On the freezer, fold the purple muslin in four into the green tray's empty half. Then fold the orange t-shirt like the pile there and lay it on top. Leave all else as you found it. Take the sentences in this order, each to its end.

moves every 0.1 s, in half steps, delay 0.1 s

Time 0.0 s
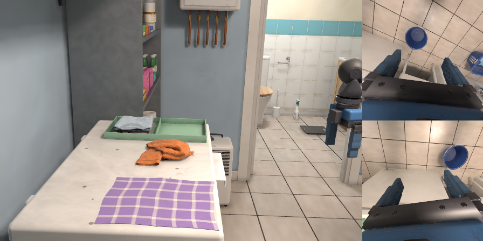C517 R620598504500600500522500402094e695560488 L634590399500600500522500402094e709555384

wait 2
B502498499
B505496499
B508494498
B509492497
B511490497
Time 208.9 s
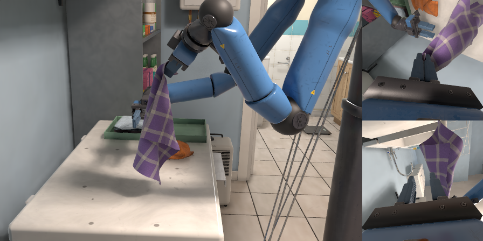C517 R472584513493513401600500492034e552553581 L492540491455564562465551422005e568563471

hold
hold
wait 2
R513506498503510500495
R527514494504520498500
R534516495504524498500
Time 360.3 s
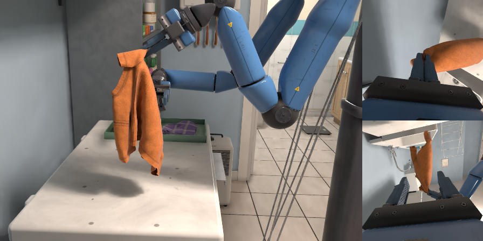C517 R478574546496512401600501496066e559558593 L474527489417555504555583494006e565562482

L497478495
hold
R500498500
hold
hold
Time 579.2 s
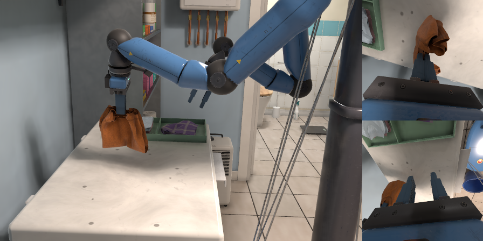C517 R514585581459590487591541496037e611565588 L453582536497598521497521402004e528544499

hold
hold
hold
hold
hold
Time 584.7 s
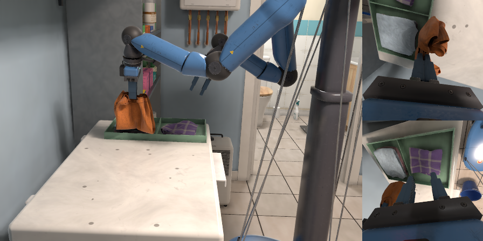C517 R517585634459590488591541496037e614565642 L456582590497598521497521402004e531544553

hold
hold
hold
L499488513503500500500
L498478527505500497500
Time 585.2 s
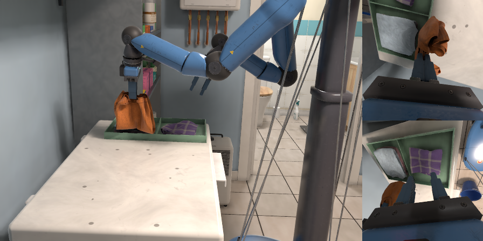C517 R517585634459590488591541496037e614565642 L456581591497598522497522402004e531544553

L498472533505500497500
L497474534507500498500
L498484546510502498500
L498494560511502499500
L499498565511500499500
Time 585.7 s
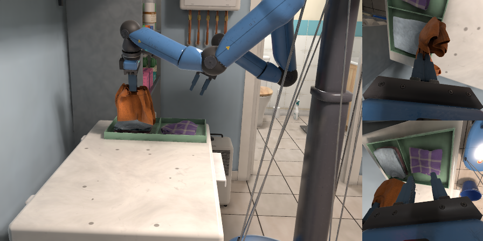C517 R517585634459590488591541496037e614565642 L455576603500596529496529404004e528540558

L497498564511500499500
L496496565511500499500
L498498567510500498500
L499498565510500498500
L499498562511500499500
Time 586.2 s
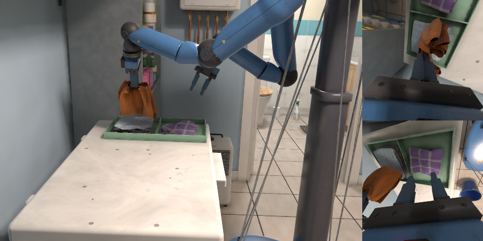C517 R517585634459590488591541496037e614565642 L455576619502593537497537407004e525535563

L499498552510500501500
L499498541510500501500
L500500537510500501500
L500500537510500501500
L498498538510500501500
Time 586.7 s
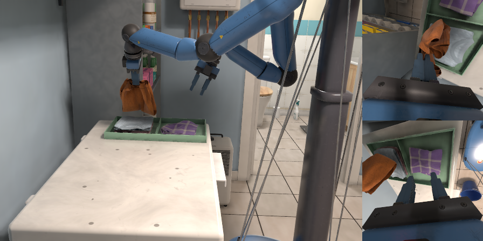C517 R517585634459590488591541496037e614565642 L454576632501589546497546411004e524531568

L498498536508500499500
L499500528508500499500
L500500521
L501500517504500501500
L502500515506500500500
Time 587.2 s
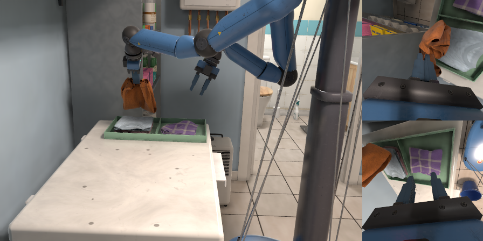C517 R517585634459590488591541496037e614565642 L454576641502586551497551414003e523527571

L502500510
hold
hold
hold
hold
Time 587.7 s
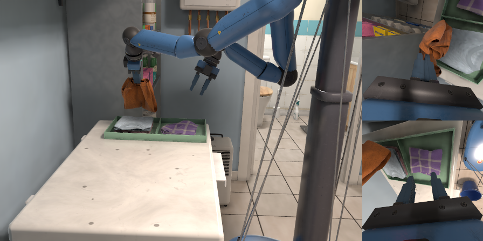C517 R517585634459590488591541496037e614565642 L454576642502585553497553415003e523527571

hold
hold
hold
hold
hold
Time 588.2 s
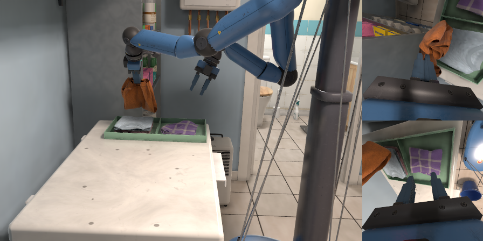C517 R517585634459590488591541496037e614565642 L454576642502585553497553415003e523527571

hold
hold
hold
hold
hold
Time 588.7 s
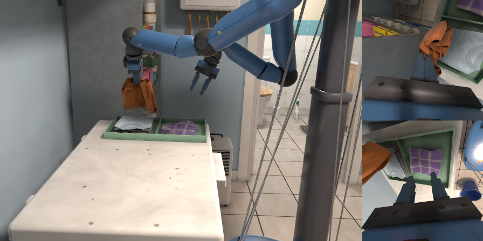C517 R517585634459590488591541496037e614565642 L454576642502585553497553415003e523527571

hold
hold
hold
hold
hold
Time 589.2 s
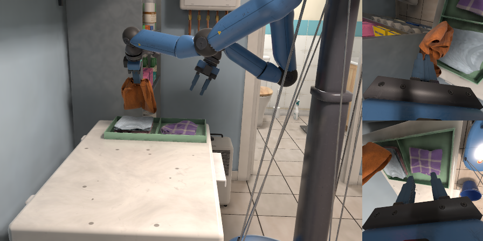C517 R517585634459590488591541496037e614565642 L454576642502585553497553415003e523527571

hold
hold
hold
hold
hold
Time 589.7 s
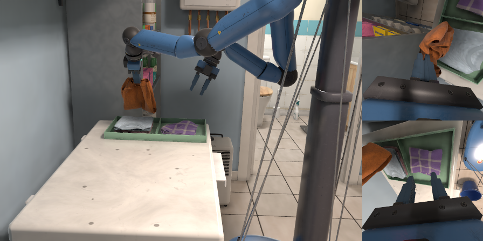C517 R517585634459590488591541496037e614565642 L454576642502585553497553415003e523527571

hold
hold
hold
hold
hold
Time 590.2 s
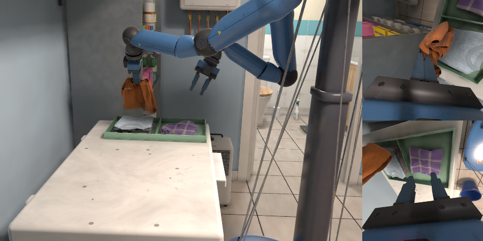C517 R517585634459590488591541496037e614565642 L454576642502585553497553415003e523527571

hold
hold
hold
hold
hold
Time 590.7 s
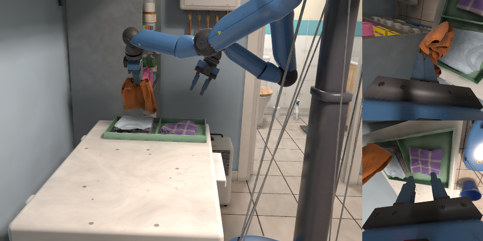C517 R517585634459590488591541496037e614565642 L454576642502585553497553415003e523527571

hold
hold
hold
hold
hold
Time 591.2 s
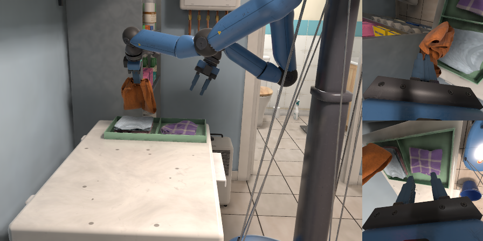C517 R517585634459590488591541496037e614565642 L454576642502585553497553415003e523527571

hold
hold
R500502500 L500502500
R500514500e500514500 L500514500e500512500
R500526500e500528500 L500524500e500526500
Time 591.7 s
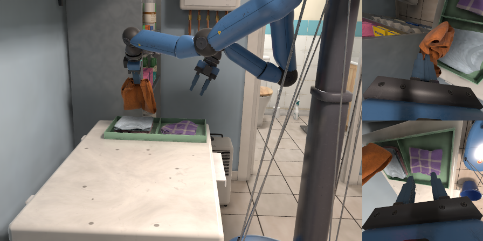C517 R517586634459590488591541496037e614566642 L454577642502585553497553415003e523528571

R500526500e500530500 L500526500e500530500
R500512500e500518500 L500512500e500516500
L500502500
hold
hold
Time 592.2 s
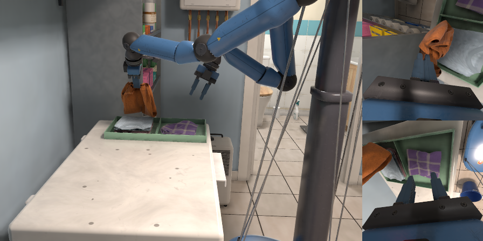C517 R517590634459590488591541496037e614570642 L454581642502585553497553415003e523532571

hold
hold
hold
hold
hold
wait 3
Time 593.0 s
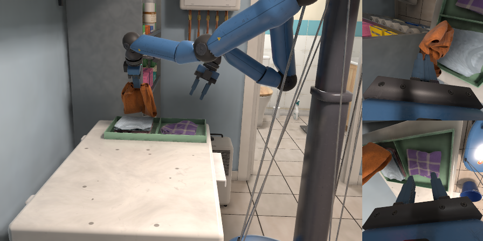C517 R517590634459590488591541496037e614570642 L454581642502585553497553415003e523532571

L500502503503500500500
L501506508506500500500
L501508511507500501500
L499506510507500501500
L501508496507502501500
L500510482508500499500
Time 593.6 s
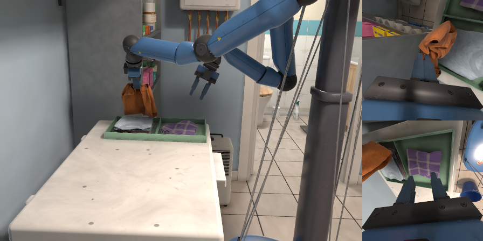C517 R517590634459590488591541496037e614570642 L454583644502582557497557418003e523533571

L501512474507500498500
L500510473507500501500
L499514470507500501500
L499516467508500499500
L499516467507500498500
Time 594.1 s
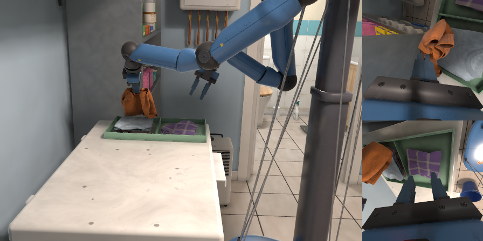C517 R517590634459590488591541496037e614570642 L454586637502578563497563422003e525539564

L499518467506500500500
L498522466507500501500
L499526467507500501500
L500528466506500500500
L499528467507500498500
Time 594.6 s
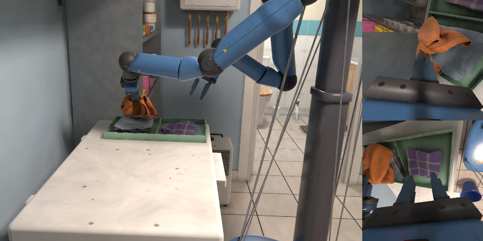C517 R517590634459590488591541496037e614570642 L454592629502574567497567426003e526543559

L499530470508500499500
L500530473507500501500
L500530473506500500500
L501528474506500500500
L500518484
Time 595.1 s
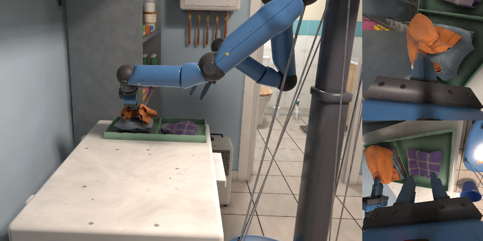C517 R517590634459590488591541496037e614570642 L453601620503569572498572431003e527545553

hold
hold
hold
hold
hold
L501508493503500500500
